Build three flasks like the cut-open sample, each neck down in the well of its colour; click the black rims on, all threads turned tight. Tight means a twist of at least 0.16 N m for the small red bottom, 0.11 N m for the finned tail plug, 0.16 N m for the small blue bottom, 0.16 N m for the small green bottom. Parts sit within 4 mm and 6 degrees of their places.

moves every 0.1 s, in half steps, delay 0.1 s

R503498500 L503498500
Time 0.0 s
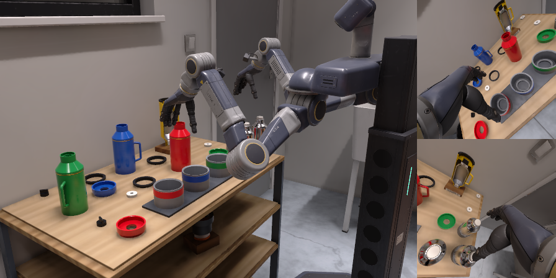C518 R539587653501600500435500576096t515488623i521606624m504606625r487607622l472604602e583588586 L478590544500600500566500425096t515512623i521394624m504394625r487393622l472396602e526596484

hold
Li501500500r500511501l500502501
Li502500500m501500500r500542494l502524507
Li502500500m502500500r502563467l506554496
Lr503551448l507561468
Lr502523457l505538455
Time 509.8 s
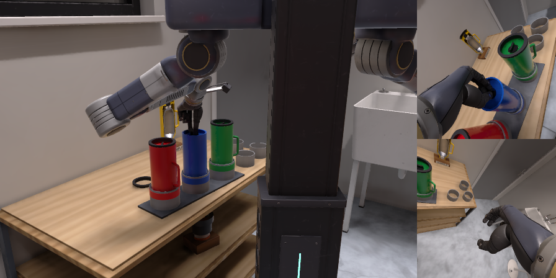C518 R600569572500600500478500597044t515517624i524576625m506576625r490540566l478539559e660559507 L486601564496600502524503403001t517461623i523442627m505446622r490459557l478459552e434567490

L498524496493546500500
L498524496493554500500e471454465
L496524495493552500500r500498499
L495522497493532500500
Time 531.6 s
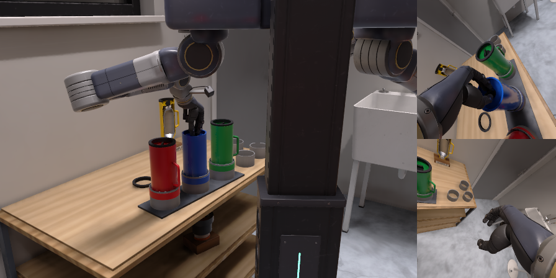C518 R600569572500600500478500597044t515517624i524576625m506576625r490540566l478539559e660559507 L487601563493600502459499409011t515467624i524443626m507437625r490460566l479461560e424549482

Lt501491498i498506498m499504499
Lt503472488i496515493m499514494r500500498l500500498
Lt507457474i494524487m498522489r500500497
Lt508455470i493529484m499519489l501500497
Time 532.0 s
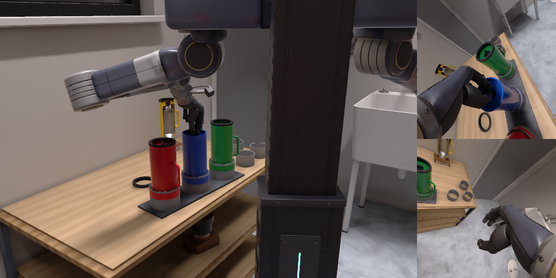C518 R600569572500600500478500597044t515517624i524576625m506576625r490540566l478539559e660559507 L487601563493600502459499409003t515462623i524442627m506445622r491460565l479461559e424549482

Lt508456470i492532482m498516491r500500497
L500506497r500500497l501499497
L501516496
L501520496i492532482r499500497l500500498e500500507
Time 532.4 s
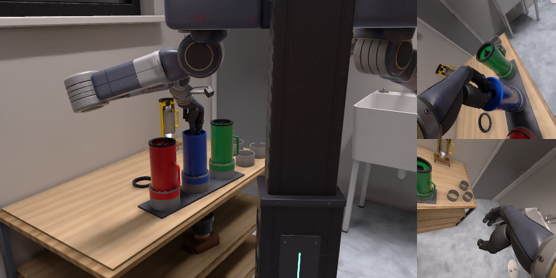C518 R600569572500600500478500597044t515517624i524576625m506576625r490540566l478539559e660559507 L487601563494600504459501409001t515461623i525443626m505447622r491460561l479460555e425550481

L498520496t508455469i492530484m500516490l500500498e500498510
Lr500499497l500500498
hold
Lr500499498l500499498
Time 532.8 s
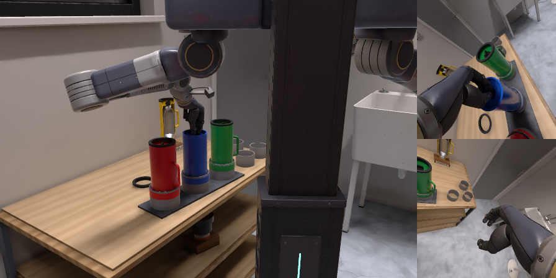C518 R600569572500600500478500597044t515517624i524576625m506576625r490540566l478539559e660559507 L487601564494600504459502409001t515461623i525443626m505447622r490460558l479460553e424549481

L496520495493504503500
L496522495492526504500
L496522495491550506500r499499499l500499499
L496522495491562506500
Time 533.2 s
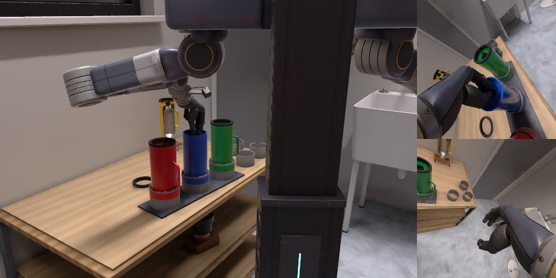C518 R600569572500600500478500597044t515517624i524576625m506576625r490540566l478539559e660559507 L487601563494600504447500415000t516461623i525443627m505448621r490459557l479459551e424546482

L495522497491564506500
L495522497492544504500r500498500
hold
hold
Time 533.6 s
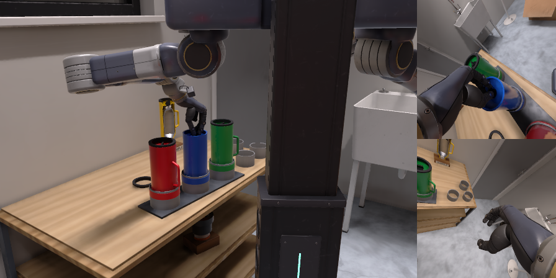C518 R600569572500600500478500597044t515517624i524576625m506576625r490540566l478539559e660559507 L487601564494600504421497438000t520461623i524443627m505451620r490458556l478458551e422539486

hold
L497522493494536505500
L497522493493564507500
L497522493494546505500t502455469m500510494
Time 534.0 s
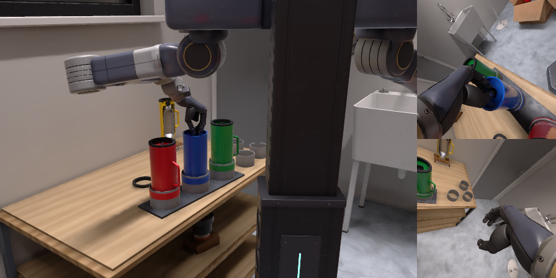C518 R600569572500600500478500597044t515517624i524576625m506576625r490540566l478539559e660559507 L487601564494600504412496453000t522461623i524442627m505454618r490457556l478458551e423540488

L496522492497518505500
Lt499455469m500505497
hold
hold
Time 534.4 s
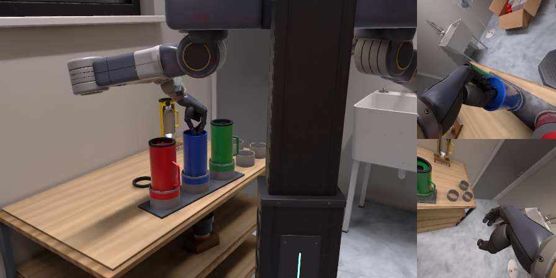C518 R600569572500600500477500597044t515517624i524576625m506576625r490540566l478539559e660559507 L487601564494600505407496465000t525460623i524442627m505457617r490457556l478458551e423541491

L495520494t499457471i494530485
L495512494t498477489i497515494m500502498
L495502494t500501500i501500500m500499500
L496502495497502505500t499502500i500499500m500499500
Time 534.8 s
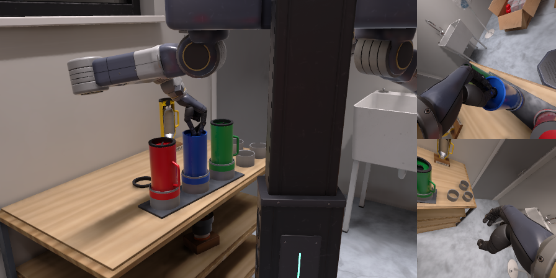C518 R600569572500600500478500597044t515517624i524576625m506576625r490540566l478539559e660559507 L487601564493600504406495465000t526459623i523442627m505456617r490457556l478458551e423541491

Lt499503500i500498500m500497500
Lt499503500i500496500m500496501
L501496496t496509501i500489500m500488504r500502502l500501502
L500466497t492511501i501489499m500485506r500501503l500501503
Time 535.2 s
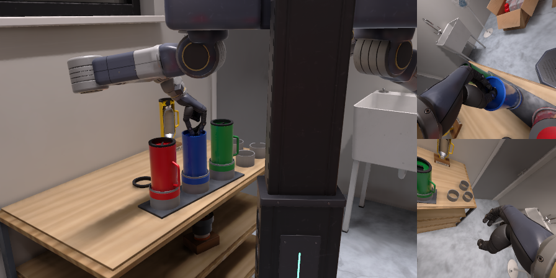C518 R600569572500600500477500597044t515517624i524576625m506576625r490540566l478539559e660559507 L487601563492600503406493466003t526464623i523440626m505452618r490457556l478458551e423540491

L501440498500498500500t492507501i501492498m501486506r500502506l501502506e494466501
L501454498t494503501i500500499m501491504r500500504l500500504e496470502
Lt496500500m501495502r500500504l500500502
L501498498t498500500i500503500m500497501r500500502l500500502
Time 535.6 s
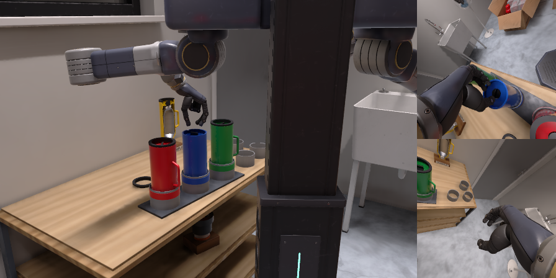C518 R600569572500600500478500597044t515517624i524576625m506576625r490540566l478539559e660559507 L487592563492600503407493465024t517473624i524431625m506436625r490459562l478460556e422535491

Lr500500502
Lm500499500r500500502
L488494504501498498500t499507500i500494500m500492500l501500501
L457482516501492498500t499516500i500485500m500484500r500501501l501500501
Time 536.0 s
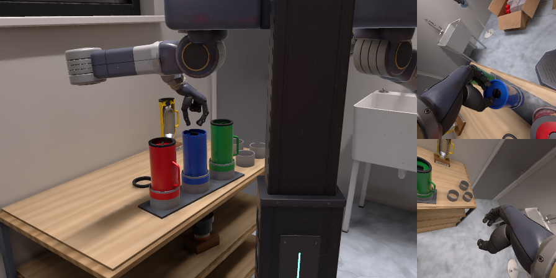C518 R600569572500600500478500597044t515517624i524576625m506576625r490540566l478539559e660559507 L487592563492600503407493465024t516473624i524433625m506434625r490458564l478460558e422535492

L428484525501486498500t500523500i500478500m500477500r500501501
L415508526500484497500t500526500i500475500m500475500l500501501e498508482
L414534525500486497500t500525498i500477499m500475500e501518488
L418550523500486497500t500517498i500485499e505532493
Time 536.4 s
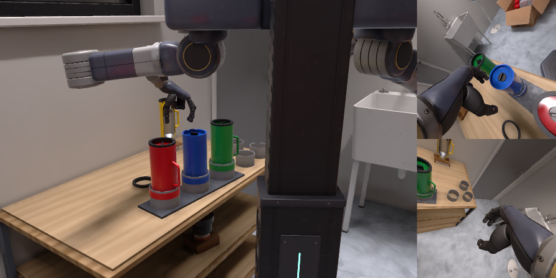C518 R600569572500600500478500597044t515517624i524576625m506576625r490540566l478539559e660559507 L470592569494600502411495456078t515500625i524406626m506406626r490459566l479461559e422536488

L424560520500486497500i500492499e506532499
L428566518500486500500e507536500
L434570514500486500500e509540504
L437574512498488499500e512540511
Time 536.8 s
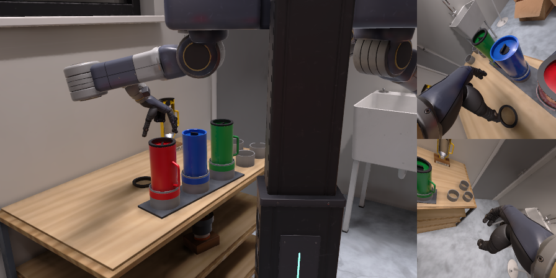C518 R600569572500600500478500597044t515517624i524576625m506576625r490540566l478539559e660559507 L453606574495600501416497446096t515512623i524394624m506394625r490460566l478461559e423544486

L444580509498488499500e514540515
L451584507498488499500e516542516
L457586506500488500500e519544518
L467590506500490500500e523546523
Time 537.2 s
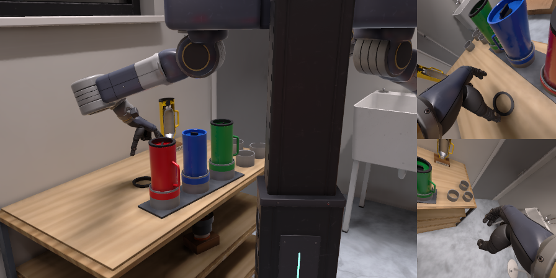C518 R600569572500600500478500597044t515517624i524576625m506576625r490540566l478539559e660559507 L441624576497600499421497439096t515512623i524394624m506394625r490460566l478461559e426553489

L476588503498492499500e525542527
L487576501498492499500e523536523
L494556498500494500500e517528517
L498528499
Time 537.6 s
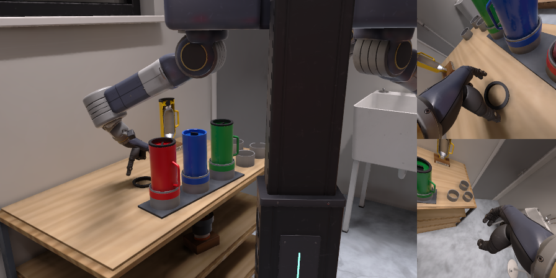C518 R600569572500600500478500597044t515517624i524576625m506576625r490540566l478539559e660559507 L437641577499600497425497434096t515512623i524394624m506394625r490460566l478461559e431562494

hold
hold
hold
hold
hold
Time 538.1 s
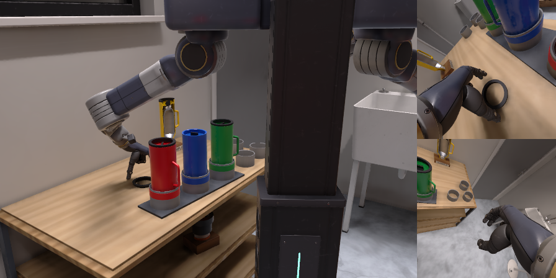C518 R600569572500600500478500597044t515517624i524576625m506576625r490540566l478539559e660559507 L436645577499600497426497433096t515512623i524394624m506394625r490460566l478461559e433564495

L501496498
hold
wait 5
L504518501
L506536502
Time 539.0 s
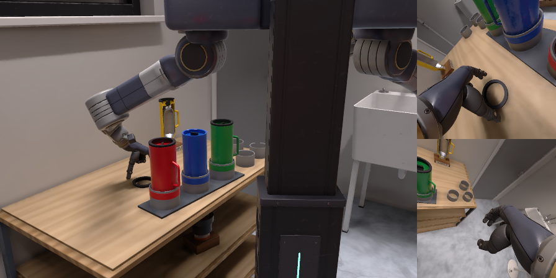C518 R600569572500600500478500597044t515517624i524576625m506576625r490540566l478539559e660559507 L436645577499600497426497433096t515512623i524394624m506394625r490460566l478461559e432564495

L506538502
L503530500
L501516498
hold
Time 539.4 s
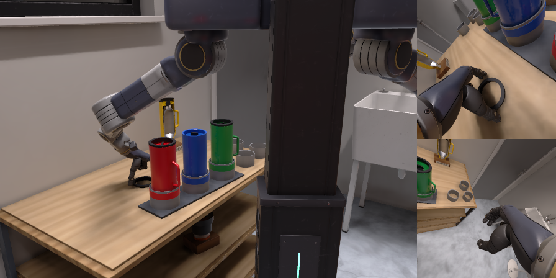C518 R600569572500600500478500597044t515517624i524576625m506576625r490540566l478539559e660559507 L437653578499600497426497433096t515512623i524394624m506394625r490460566l478461559e436568498

hold
hold
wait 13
Lt500490502i500505501m500505500
hold
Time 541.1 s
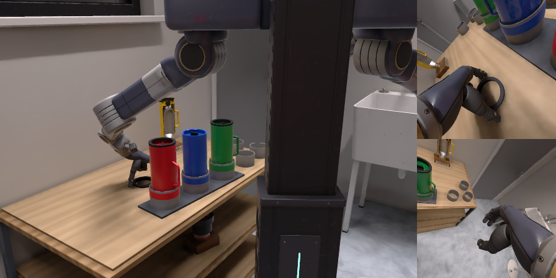C518 R600569572500600500478500597044t515517624i524576625m506576625r490540566l478539559e660559507 L437653578499600497426497433096t515512623i524394624m506394625r490460566l478461559e436568498

Lt500491501i500506501m500505500
Lt500495500i500505500m500505500
Lt500496500i500505500m500505500
Lt499500500i500499500m500505500
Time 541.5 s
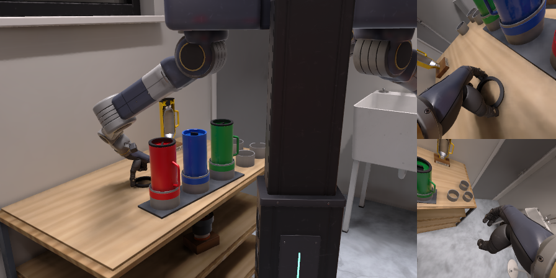C518 R600569572500600500478500597044t515517624i524576625m506576625r490540566l478539559e660559507 L437653578499600497426497433085t515502624i524402625m506401625r490460566l478461559e436568498

Lm500505500
Lt500497500i500502500m500501500
Lt501487501i500507501m500504500r500500499l501499499
Lt501479501i499511501m500507500r500500497l501500497
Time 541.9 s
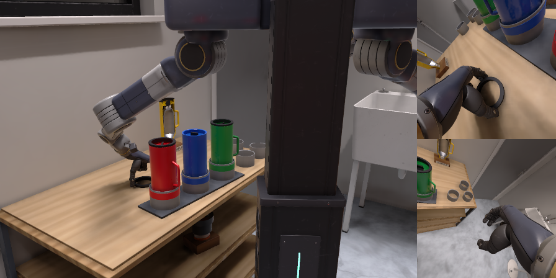C518 R600569572500600500478500597044t515517624i524576625m506576625r490540566l478539559e660559507 L437653578499600497426497433085t515502624i524402626m506403625r490460566l478461559e436568498

Lt501477500i499511501m500510500l501500497
Li499512501m500511500r500500497l501500497
Lr500500497l501499497
hold
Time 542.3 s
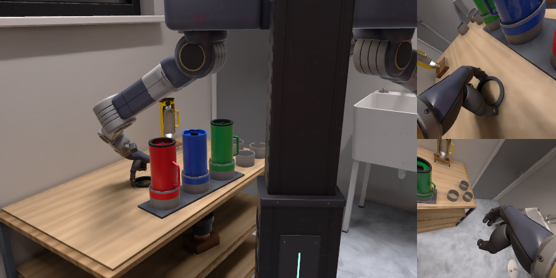C518 R600569572500600500478500597044t515517624i524576625m506576625r490540566l478539559e660559507 L437653578499600497426497433080t515499625i524404625m506403625r490460562l479461556e436568498

L501484498500502497500m500511500r500500497l500500498
L501452498497506490500l500500498
L501424498493512485500r500499497e484460513
L505408496493516483500e481458523
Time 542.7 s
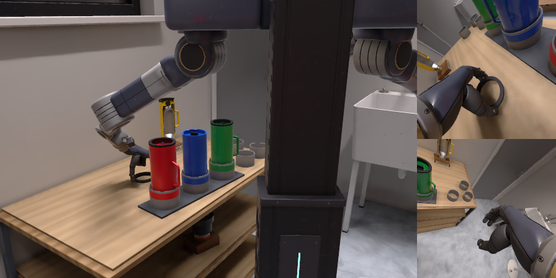C518 R600569572500600500478500597044t515517624i524576625m506576625r490540566l478539559e660559507 L437646578503600496423500436080t515499624i524404625m506403625r490460559l479460553e435566498

L512402494494518481500l500499499e483462520
L519402491496520482500r499499498e485462511
L525402489498520486500e484464501
L532406486500520490500e484468491
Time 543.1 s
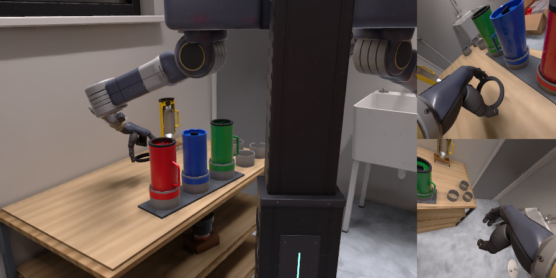C518 R600569572500600500478500597044t515517624i524576625m506576625r490540566l478539559e660559507 L440628577514599491416507446080t515499624i524404625m506403625r490459557l479459552e431557501

L542410483502520494500r500498499l500499499e484470484
L553416481503520495500e486472482
L564424479504520498500e488474479
L572432475506518502500e488478482
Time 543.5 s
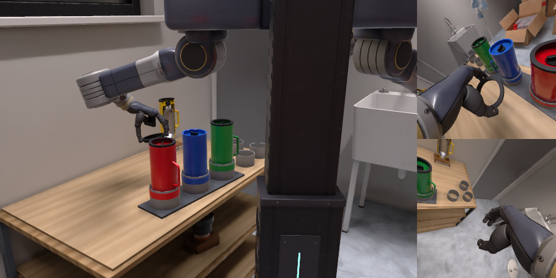C518 R600569572500600500478500597044t515517624i524576625m506576625r490540566l478539559e660559507 L450606573518598490409512461080t515499624i524404625m506403625r490457556l478458551e427550497

L579442475507518505500e491482481
L587454474508520506500e494484491
L593464473509520509500e496484499
L595476474509520511500e499488509
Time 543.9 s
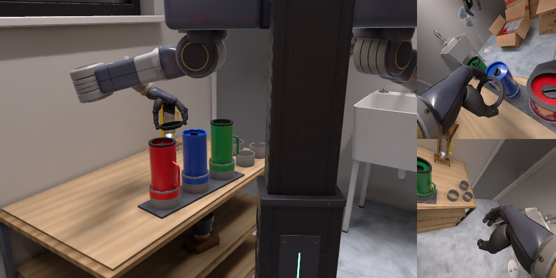C518 R600569572500600500478500597044t515517624i524576625m506576625r490540566l478539559e660559507 L468594568512599493403510476080t515499624i524404625m506404625r490457556l478458551e425546493

L588494477510520514500e502492518
L574510482508518513500e502492521
L551516487506512509500
L523510492
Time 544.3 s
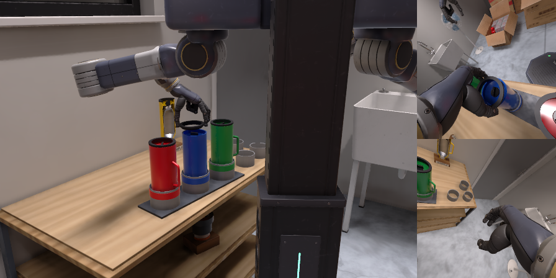C518 R600569572500600500478500597044t515517624i524576625m506576625r490540566l478539559e660559507 L486594563501600499400501490080t515499624i524404625m506404625r490457556l478458551e425543496

hold
L498498499501500498500
hold
hold
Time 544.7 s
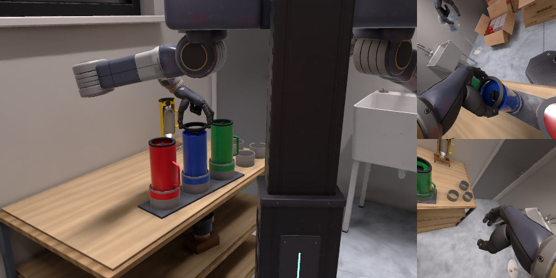C518 R600569572500600500478500597044t515517624i524576625m506576625r490540566l478539559e660559507 L487595563500600500400500492080t515499624i524404625m506404625r490457556l478458551e425543497

L498512499
L494522501
L496522499
L498514499
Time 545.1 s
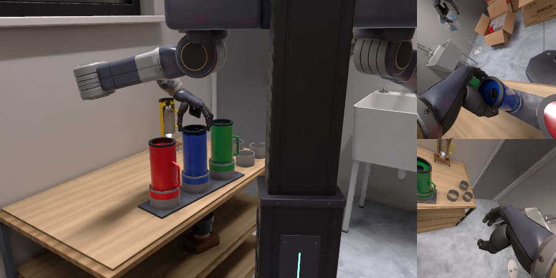C518 R600569572500600500478500597044t515517624i524576625m506576625r490540566l478539559e660559507 L486598564500600500400500492080t515499624i524404625m506404625r490457556l478458551e425545496

L501506498
hold
hold
hold
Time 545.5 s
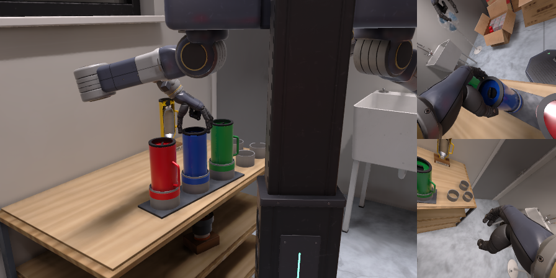C518 R600569572500600500478500597044t515517624i524576625m506576625r490540566l478539559e660559507 L486599564500600500400500492080t515499624i524404625m506404625r490457556l478458551e426546496

Lt500489501i499506501m500505500
Lt500499500i500500501m500500501
Lt500501500i500498500m500498500
Lt500502500i500498500m500497500
Lt500503500i500497500m500497500
Lt500509499i500494499m500494500r500501502l500501501
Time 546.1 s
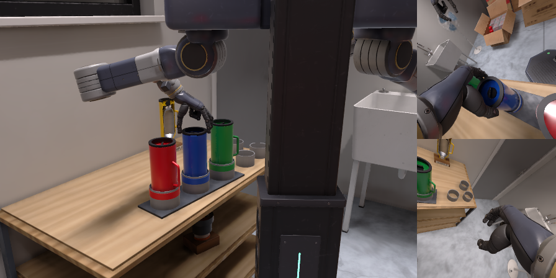C518 R600569572500600500478500597044t515517624i524576625m506576625r490540566l478539559e660559507 L486599564500600500400500492084t515501624i524402626m506402625r490457556l478458551e426546496

Lt500507500m500496500r500504504l501503503
Li500499500r500501505l501502505
Lr500501503
Lr500499504l500500502
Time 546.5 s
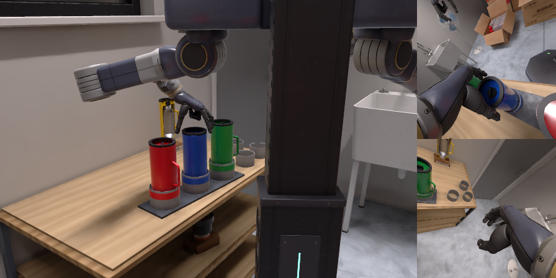C518 R600569572500600500478500597044t515517624i524576625m506576625r490540566l478539559e660559507 L486599564500600500400500492096t515510624i524396625m506396625r490459559l479461554e426546496

Ll500500503
Lr500499503
Lr500500502l500500503
hold
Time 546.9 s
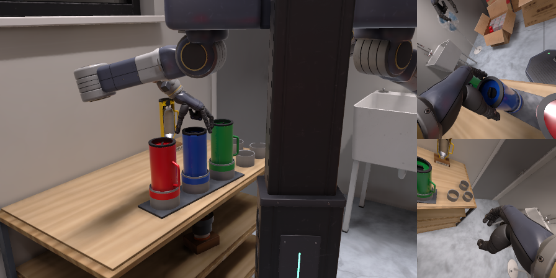C518 R600569572500600500478500597044t515517624i524576625m506576625r490540566l478539559e660559507 L486599564500600500400500492096t515509624i524397625m506396625r490458564l478461558e426546496

L501488498r500501501l501500501
L502466497r500501501e497478508
L503464495
L502482497r500501501
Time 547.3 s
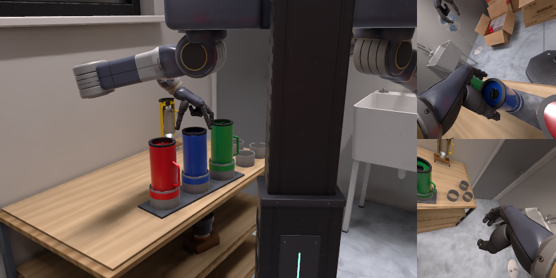C518 R600569572500600500478500597044t515517624i524576625m506576625r490540566l478539559e660559507 L486595564500600500400500492096t515509624i524397625m506396625r490459565l479461559e425544497

hold
hold
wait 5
Lt500490501i500507500m500508500
Lt500486501i500511500m500511500
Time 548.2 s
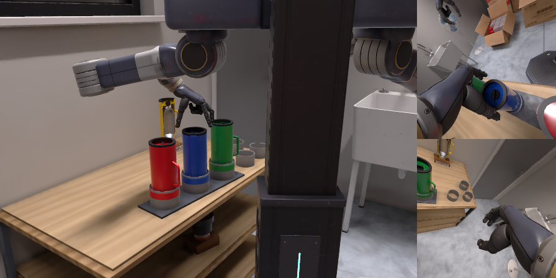C518 R600569572500600500478500597044t515517624i524576625m506576625r490540566l478539559e660559507 L487594564500600500400500492096t515509624i524398625m506397625r490460566l479461559e425543497

Lt500488500i500510500m500511500
Lt500492500i500509500m500510500
Lt500495500i500503500m500504500r500500499
Lt500498500m501502500r500499500
